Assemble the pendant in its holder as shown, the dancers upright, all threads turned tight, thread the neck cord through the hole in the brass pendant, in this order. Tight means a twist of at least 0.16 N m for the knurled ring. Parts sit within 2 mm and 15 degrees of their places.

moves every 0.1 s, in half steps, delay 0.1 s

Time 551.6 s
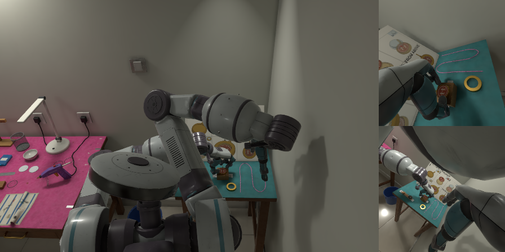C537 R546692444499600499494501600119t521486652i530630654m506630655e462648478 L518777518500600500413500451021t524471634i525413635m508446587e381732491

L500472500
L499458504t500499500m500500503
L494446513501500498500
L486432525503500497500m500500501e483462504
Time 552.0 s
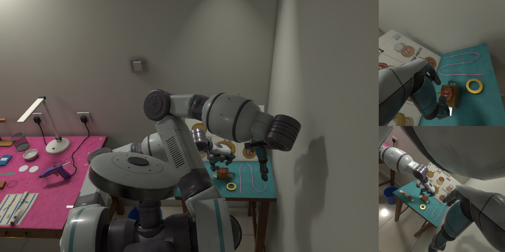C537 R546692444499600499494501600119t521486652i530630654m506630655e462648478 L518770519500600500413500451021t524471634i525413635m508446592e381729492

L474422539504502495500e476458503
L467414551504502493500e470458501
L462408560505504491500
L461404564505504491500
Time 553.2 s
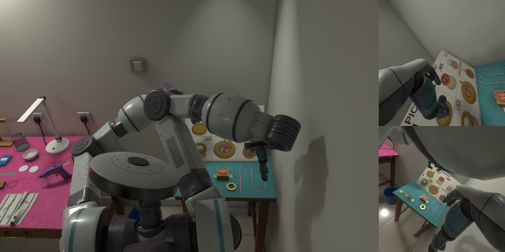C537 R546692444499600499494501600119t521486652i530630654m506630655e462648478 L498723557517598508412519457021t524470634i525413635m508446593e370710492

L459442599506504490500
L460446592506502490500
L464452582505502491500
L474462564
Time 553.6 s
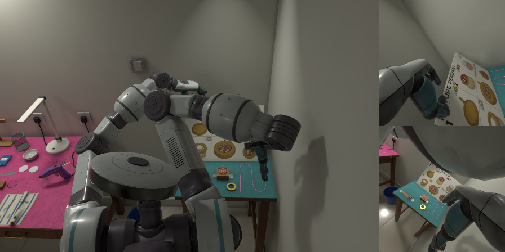C537 R546692444499600499494501600119t521486652i530630654m506630655e462648478 L490709579526596511413528460021t524470634i525413635m508446593e375707493

L482472545504500495500
L492484525
L494496510
hold
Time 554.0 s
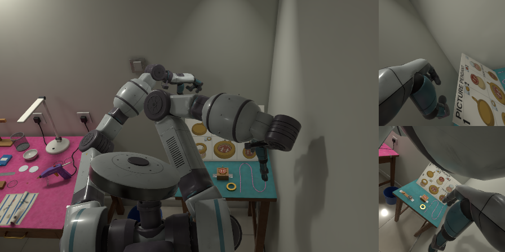C537 R546692444499600499494501600119t521486652i530630654m506630655e462648478 L486704587528595512413531462021t524470634i525413635m508446593e380705494

hold
hold
L500500500
L497500500
B500500499
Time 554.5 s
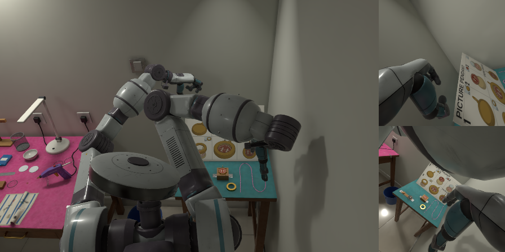C537 R546692444499600499494501600119t521486652i530630654m506630655e462648478 L486705587528595513413531461021t524470634i525413635m508446593e379705494

L493500499 B501501497
L493500499500498500500 B501502496
L489500501 B502502495
L484502500500498500500 B502502495
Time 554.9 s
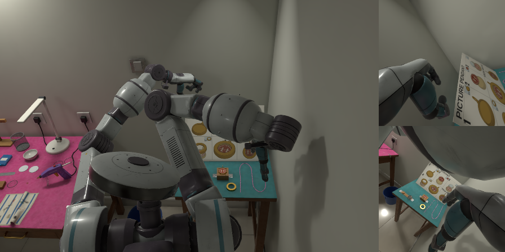C537 R546692444499600499495501600119t521486652i530630654m506630655e462648478 L486704587528595513413531461021t524470634i525413635m508446593e379705494

L483500498500498500500e480496496 B502502494
L483500498500496500500 B502503493
L480498499500496500500 B502503491
L476500498500496500500 B503504490
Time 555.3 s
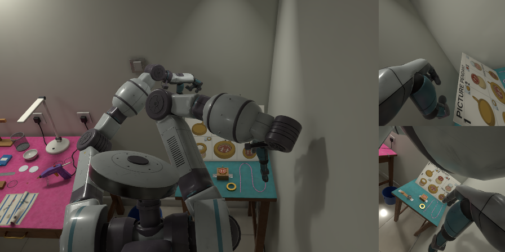C537 R547692443499600499497501600119t521486652i530630654m506630655e463648479 L486704587528595513413531461021t524470634i525413635m508446593e377704496

L474502499500496500500 B503504489
L472500499500496500500 B504505489
L469502499500496500500 B504505488
L466498497500494500500 B504505487
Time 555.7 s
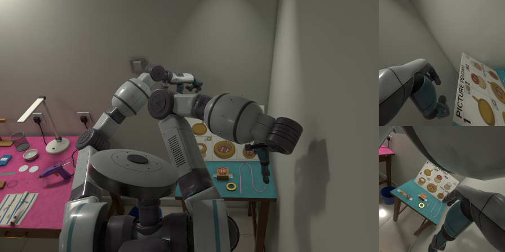C537 R547692441499600499500501600119t521486652i530630654m506630655e465648479 L486705587528595513413531461021t524470634i525413635m508446593e374705498

L466500497500494500500 B504505485
L463498497500494500500 B505505485
L463500497500494500500 B505506484
L459500499498494499500e458496490 B505506483
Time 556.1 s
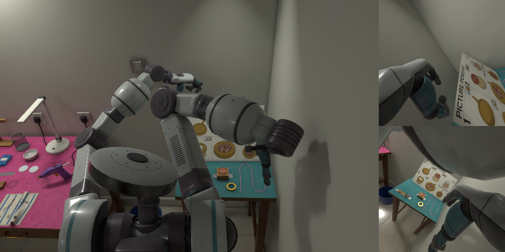C537 R549692439499600500504500600119t521486652i530630654m506630655e468648480 L486704587528595514413531461021t524470634i525413635m508446593e371707501

L457502497497494500500e459500489 B505507482
L453498496499492502500e459504489 B506507482
L453500496500492500500e457506489 B506508481
L450500497500492500500 B506508480
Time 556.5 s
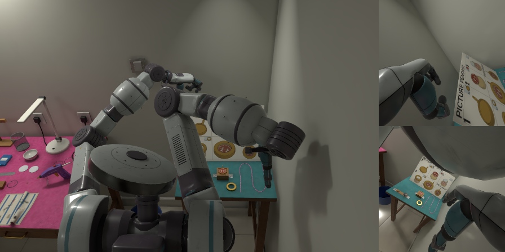C537 R550692436499600500509500600119t521486652i530630654m506630655e471648482 L485704587528595513413531461021t524470634i525413635m508446593e368707506

L450502497500492500500 B507508479
L449500495500492500500 B507508479
L447502497500492500500 B507508478
L444502497499492502500 B507508477
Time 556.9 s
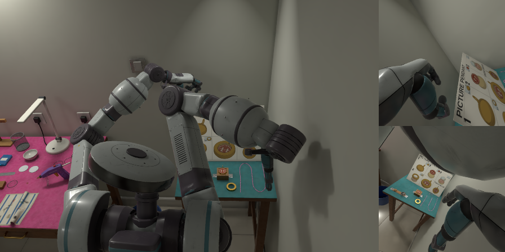C537 R551692433499600500515501599119t521486652i530630654m506630655e475648483 L485705587528595513413531461021t524470634i525413635m508446593e363708511

L444498494500490500500 B507508477
L441498494500490500500e443498483 B507509477
L440500496500490500500e442498482 B507509476
L439498495498492499500e446498483 B508510475
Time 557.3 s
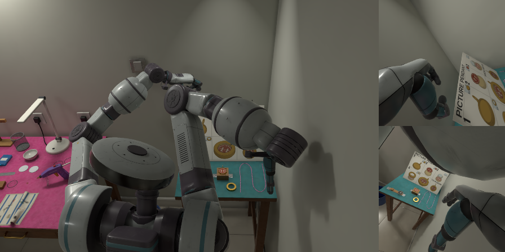C537 R552692429499600500521501598119t521486652i530630654m506630655e480648484 L485705587528595514413531461021t524470634i525413635m508446593e359709516

L440500496497490500500 B508510475
L440500496499490502500 B508510474
L437502496500490500500 B508509474
L437500493500490500500 B508509474
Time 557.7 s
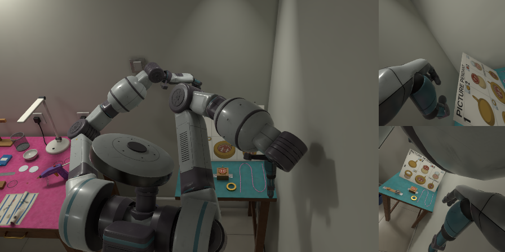C537 R553692425499600500528501596119t521486652i530630654m506630655e484648485 L485705587528595513413531461021t524470634i525413635m508446593e356709522

L436500495500490500500 B509510474
L434500493499490502500 B509510473
L432502497499490502500e440496477 B509510473
L434502496499490502500e439494476 B508510473
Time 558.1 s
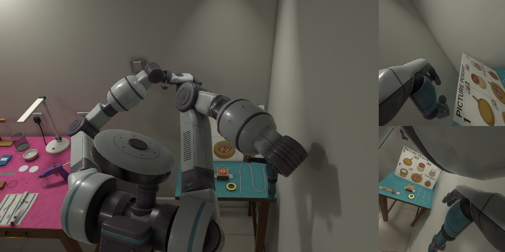C537 R554692421499600500534500594119t521486652i530630654m506630655e490648485 L485704587529595513413531461021t524470634i525413635m508446593e353710529

L434498493500490500500 B508511473
L434498493500488500500 B508510472
L433500495500488500500 B509510472
L436502495499490502500 B509510472
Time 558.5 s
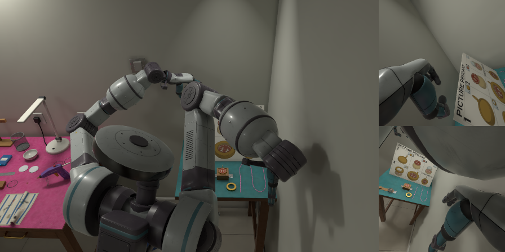C537 R554692416499600500542500591119t521486652i530630654m506630655e495648485 L485704587529595513414532461021t524470634i525413635m508446593e349710535

L436502495499490502500 B509511473
L433500495500490500500 B508510473
L431498494500488500500e437494472 B508510473
L433498492500490500500e441492473 B508510473
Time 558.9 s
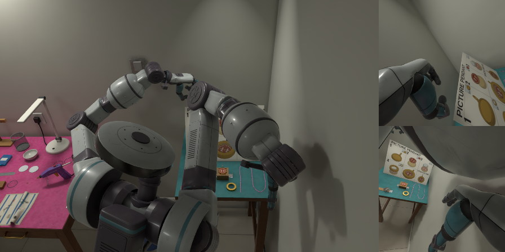C537 R554692412499600500549501587119t521486652i530630654m506630655e501648485 L485705587529595513413532461021t524470634i525413635m508446593e347711542

L436498492499490502500e440490472 B509510473
L437502496499490502500e444496473 B509510473
L437502496499490502500 B509510473
L437502496500490500500 B508510474
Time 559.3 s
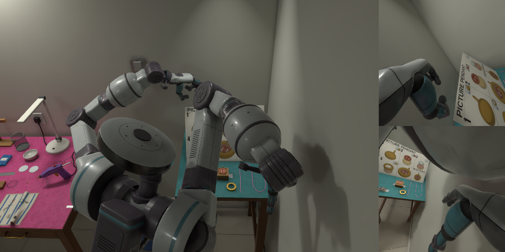C537 R554692407499600500555500583119t521486652i530630654m506630655e507648484 L485704587528595513413531461021t524470634i525413635m508446593e345709548

L436498495500490500500 B508510474
L437498493500490500500 B508510475
L439500495499490502500 B508509475
L442502497499490502500 B507509476
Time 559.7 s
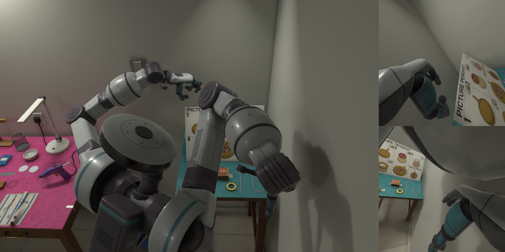C537 R553692403499600500561500579119t521486652i530630654m506630655e512648483 L485704587529595514413532461021t524470634i525413635m508446593e343709553

L443500496499490502500 B507509476
L444498494500490500500 B507509476
L443498496500490500500 B507509477
L446502495500492500500 B507508478
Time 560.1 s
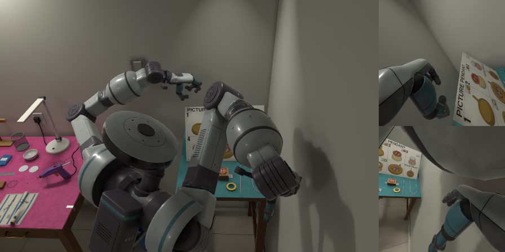C537 R553692399499600500566501575119t521486652i530630654m506630655e516648482 L485704587528595513413531461021t524470634i525413635m508446593e342708557

L447502497499492502500 B507508478
L450502497499492502500 B507508479
L451498495500492500500 B506508479
L451498495500492500500 B506507480
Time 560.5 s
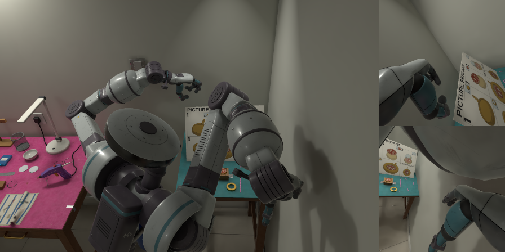C537 R552692395499600500571501571119t521486652i530630654m506630655e520648480 L485705587528595513413531461021t524470634i525413635m508446593e341706561

L453498496500492500500 B506507481
L457500497500494500500 B506507482
L460502497499494502500 B506507483
L460502497497494500500 B505506483
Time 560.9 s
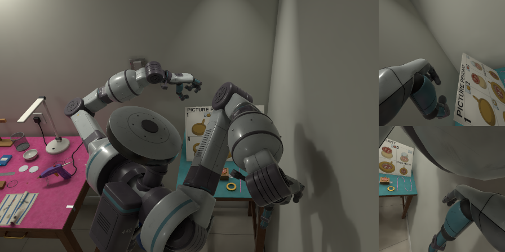C537 R551692392499600500575501567119t521486652i530630654m506630655e524648479 L485704587528595514413532461021t524470634i525413635m508446593e340704563

L461500496498494499500 B505506484
L463500497500494500500 B504506485
L466498497502494501500 B504506486
L469500499500494500500 B504505487
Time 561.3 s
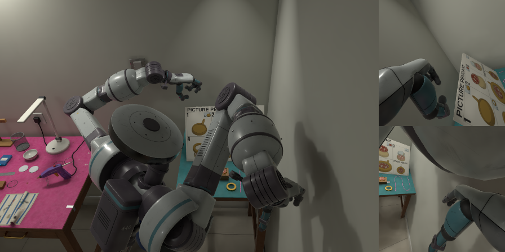C537 R550692389499600500577501563119t521486652i530630654m506630655e527648477 L485705587528595513413531461021t524470634i525413635m508446593e339702565

L470500498500496500500 B504504488
L473500498500496500500 B504504489
L476498498500496500500 B503504490
L479498497 B503504491
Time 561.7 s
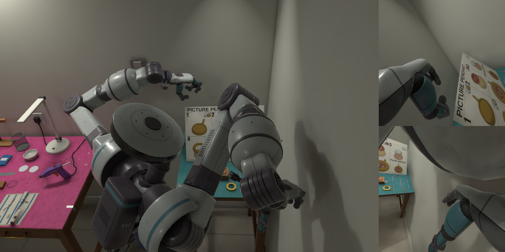C537 R549692388499600500579501561119t521486652i530630654m506630655e529648476 L485705587529595513413532461021t524470634i525413635m508446593e338700566

L480500499499498502500e485502490 B502503492
L483500498499496502500 B502503492
L486500501 B502502493
L487500500 B502502495
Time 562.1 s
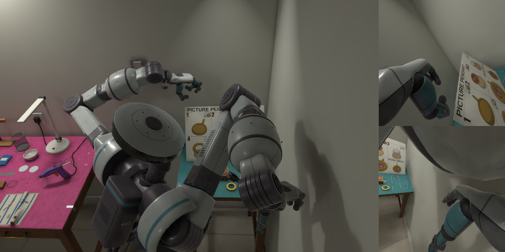C537 R548692387499600500581501559119t521486652i530630654m506630655e531649475 L485704587528595513413531461021t524470634i525413635m508446593e338700567

L490502499500498500500 B501501496
L493500499 B501501497
hold
L497500500
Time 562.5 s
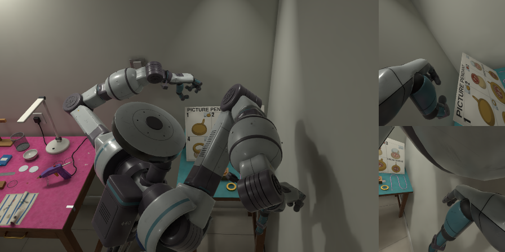C537 R548692386499600500581501558119t521486652i530630654m506630655e531648475 L485705587528595513413531461021t524470634i525413635m508446593e338700567

hold
hold
hold
hold
L502500501
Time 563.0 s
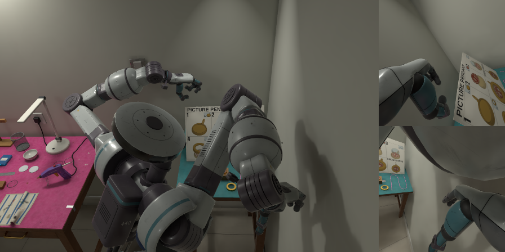C537 R548692386499600500581501558119t521486652i530630654m506630655e532648475 L485705587528595513413531461021t524470634i525413635m508446593e338699567

L505500504500502503500
L508500509502506504500
L512502513500508506500
L517502517501510508500
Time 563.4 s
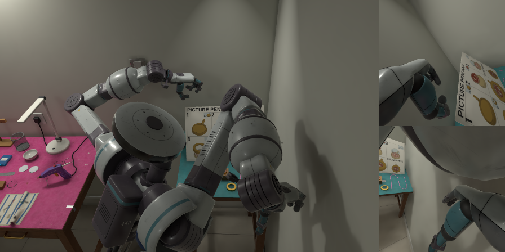C537 R548692386499600500581501558119t521486652i530630654m506630655e532648475 L486705589527595513412530463021t524470634i525413635m508446593e339700568

L520504520501512508500
L521506521501514508500
L520508523499516510500
L520508523498516509500
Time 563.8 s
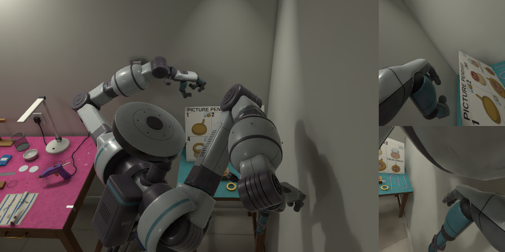C537 R548692386499600500581501558119t521486652i530630654m506630655e532648475 L489706592522597511407524471021t524470634i525413635m508446593e345701573

Re501500498 L520510523496516507500e537520524
L519514521498516506500e538526520
Re500500500 L516518522496518505500e537534521
L514518523495518503500e532536517
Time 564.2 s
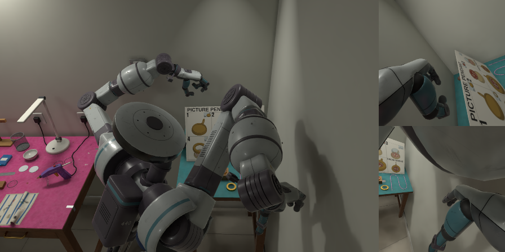C537 R548692386499600500581501558119t521486652i530630654m506630655e532649475 L493708596519598507404520481021t524470634i525413635m508446593e352704577

L510516519496514502500e528530514
L507516514497510503500
L503508508499506502500
L502502504
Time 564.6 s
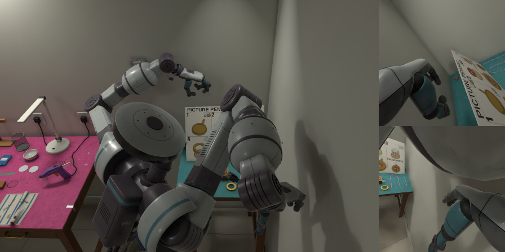C537 R548692386499600500581501558119t521486652i530630654m506630655e532649475 L494711599517598503402518489020t524470634i525413635m508446593e358710580

hold
hold
hold
L502510501500502500500
L502524504502502501500
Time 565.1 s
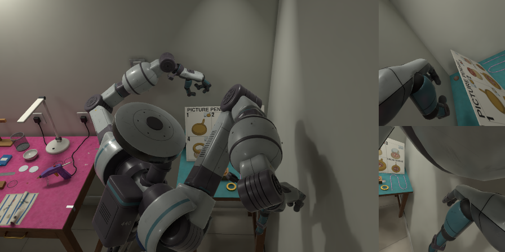C537 R548692386499600500581501558119t521486652i530630654m506630655e532649475 L495711600517598502402518490020t524470634i525413635m508446593e358710580

L502544507503504503500
L503560508503504503500
L504572511504506501500
L504578511506506502500
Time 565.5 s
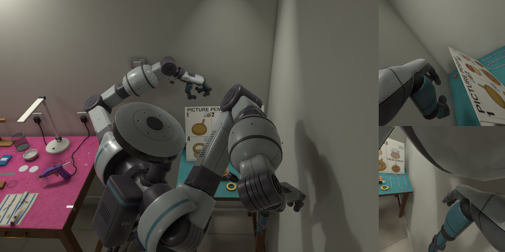C537 R548692386499600500581501558119t521486652i530630654m506630655e532649475 L495719601516599503402516493020t524470634i525413635m508446593e357710579

L502580510506506502500
L503580508506506502500
L504580511506506502500
L504578511506506502500
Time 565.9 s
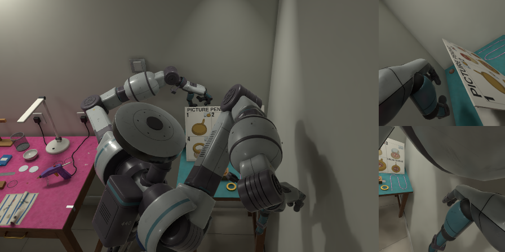C537 R548692386499600500581501558119t521486652i530630654m506630655e532649475 L496733603515599506401515497020t524470634i525413635m508446593e354710578

L504580511506506502500
L504580511506506502500
L505580510506506502500
L505578510507506501500
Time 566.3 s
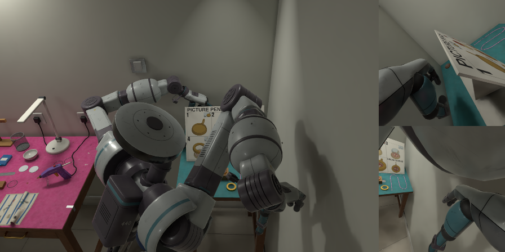C537 R548692386499600500581501558119t521486652i530630654m506630655e532649475 L496749605513599509401513501020t524470634i525413635m508446593e354711578

L504578511507506501500
L504578511506506502500
L508572509506504502500
L515560507504504501500
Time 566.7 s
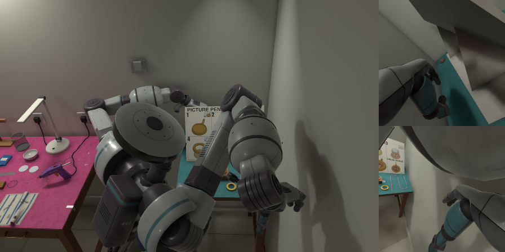C537 R548692386499600500581501558119t521486652i530630654m506630655e532649475 L497767608512598513401512507020t524470634i525413635m508446593e355715578

L527540505503502503500
L538522501
L549508498500500503500
L552502498499498502500
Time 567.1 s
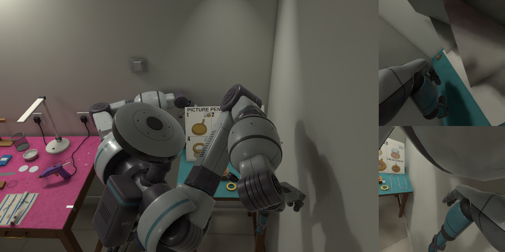C537 R548692386499600500581501558119t521486652i530630654m506630655e532649475 L501776609511598515401510509020t524470634i525413635m508446593e360723580

L551500496497498503500
L547500498
L535498499e538520509
L523498498502500501500
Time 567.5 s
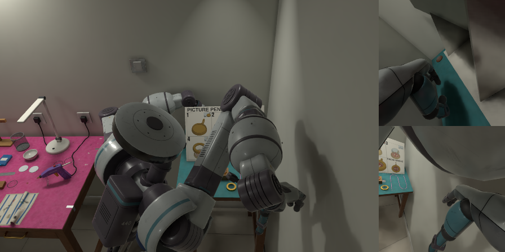C537 R548692386499600500581501558119t521486652i530630654m506630655e532649475 L512776608509599513401508508020t524470634i525413635m508446593e371733583

L510498501
hold
hold
hold
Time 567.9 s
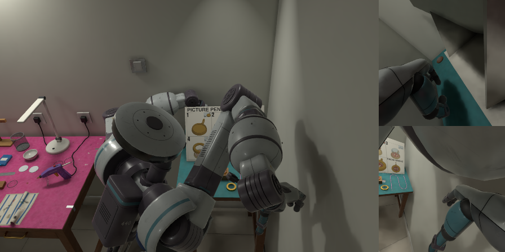C537 R548692386499600500581501558119t521486652i530630654m506630655e532649475 L515776608509599514401508508020t524470634i525413635m508446593e374734583

L507500498498500499500
L518500494
L536500492496498499500
L549500489494498498500
L559500487493498496500
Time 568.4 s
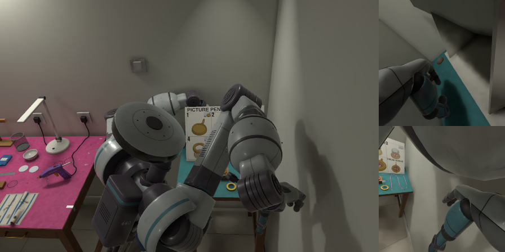C537 R548692386499600500581501558119t521486652i530630654m506630655e532649475 L518776608509599512401508507020t524470634i525413635m508446593e377736584

L560500488493500496500
L561504487494498495500
L561508487495498493500
L559510487497496492500
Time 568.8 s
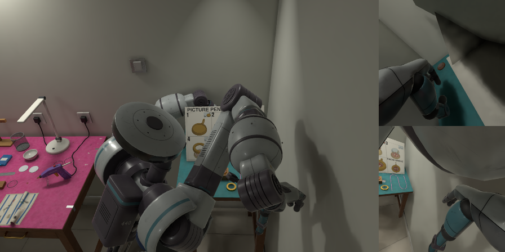C537 R548692386499600500581501558119t521486652i530630654m506630655e532649475 L531776605512599507401511506020t524470634i525413635m508446593e389743585

L560512488497496492500
L562512490
L562510490497498497500
L562508493497498500500e561514500
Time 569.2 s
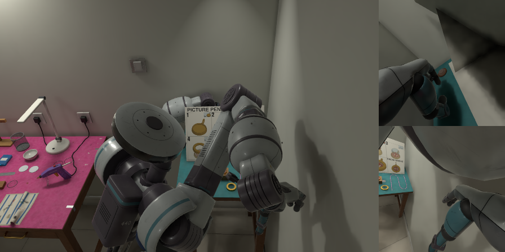C537 R548692386499600500581501558119t521486652i530630654m506630655e532649475 L543779602516599505401516503020t524470634i525413635m508446593e399749584

L560508491496498502500e562510498
L558506494497498503500e562508498
L555504495499498504500
L551504496500498506500
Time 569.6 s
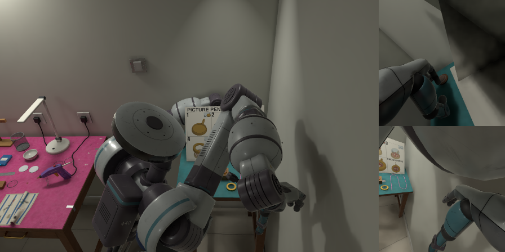C537 R548692386499600500581501558119t521486652i530630654m506630655e532648475 L554780601515599502401515502020t524470634i525413635m508446593e412751584

L548502496500498506500
L544502498500500506500
L539502497500500506500
L530500499500498506500
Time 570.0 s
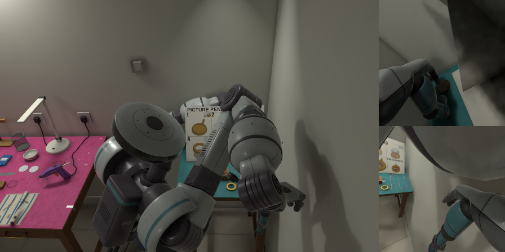C537 R548692386499600500581501558119t521486652i530630654m506630655e532649475 L565781600510599501401510501020t524470634i525413635m508446593e424752583

L520502499
L510500501
L503500500
hold
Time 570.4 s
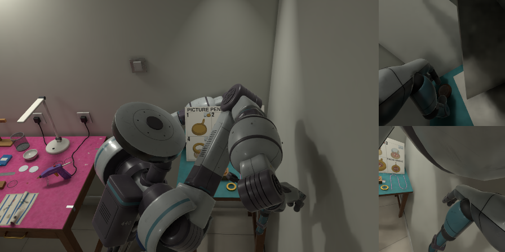C537 R548692386499600500581501558119t521486652i530630654m506630655e532649475 L569781599507600501400507500020t524470634i525413635m508446593e430752582

hold
hold
L503504500500500503500
L506508500498500506500
L510514498496500510500
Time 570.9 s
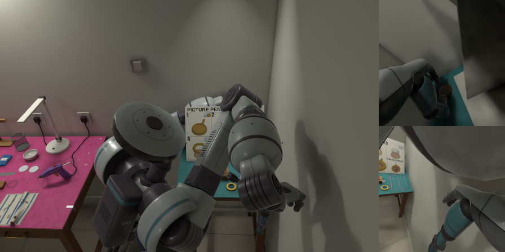C537 R548692386499600500581501558119t521486652i530630654m506630655e532649475 L569781600508600502400508500020t524470634i525413635m508446593e430751582

L513518498498500511500
L511518496498500509500
L504516501
L500512500
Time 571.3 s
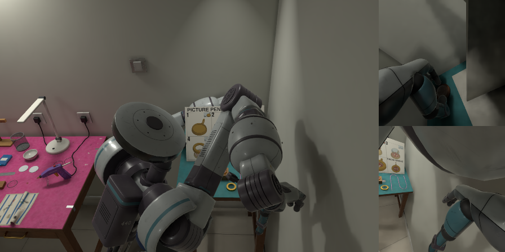C537 R548692386499600500581501558119t521486652i530630654m506630655e532649475 L571785599500600500400500500020t524470634i525413635m508446593e435751582

L500508500
L500506500
Li500501500
hold
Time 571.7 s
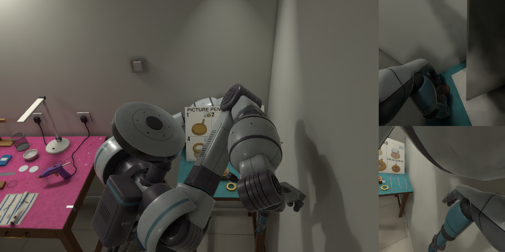C537 R548692386499600500581501558119t521486652i530630654m506630655e532649475 L571786599500600499400500500020t524470634i525413635m508446593e436752581

Li500500501
Li500500501
Lt500497500i500503501
Lt500495500i501504501
Li501504501
Lt500499500i500501501
Lt500500498i500502499m500500499
